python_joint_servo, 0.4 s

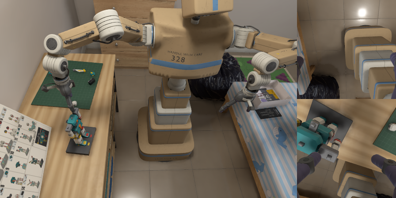R joints 134 17 110 87 57 42 -36, 316 -594 1036, 0 0 -100, -96 -29 0, 76, tips 0 -47 146, 0 46 146. L joints 115 32 -99 117 -84 19 -96, 346 221 995, 0 0 -100, 0 -100 0, 126, tips 0 75 146, 0 -74 147. Torso joints 497. Base. Camera 876 -313 1784, -61 9 -79, 6 100 7
right.servo_j([2.337, 0.296, 1.926, 1.513, 0.998, 0.731, -0.624])
right.gripper.move(0.076)
right.move_thumb(0.000, -0.047, 0.146)
right.move_index(0.000, 0.046, 0.146)
left.servo_j([2.000, 0.563, -1.736, 2.043, -1.463, 0.330, -1.671])
left.gripper.move(0.126)
left.move_thumb(0.000, 0.075, 0.146)
left.move_index(0.000, -0.074, 0.147)
torso.move(0.497)
base.move(0.000, 0.000, 0.000)

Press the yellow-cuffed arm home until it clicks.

right.servo_j([2.302, 0.420, 2.132, 1.168, 0.971, 0.913, -0.415])
